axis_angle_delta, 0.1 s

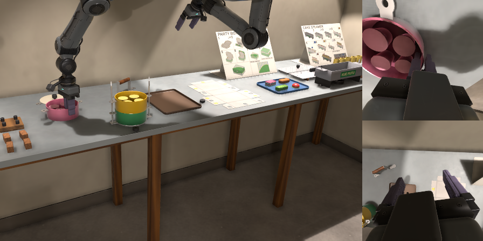R 490 -246 1138, 56 0 -83, 0 -100 0, 94. L 470 461 840, 0 0 -100, -100 -2 0, 14. Base. Camera -898 1161 1469, 64 -65 -41, -70 -71 4

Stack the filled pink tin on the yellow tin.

right position: 0.0 0.0 0.0
left position: 0.0 -0.1 0.0; gripper: 0.0
base: 0.0 0.0 0.0
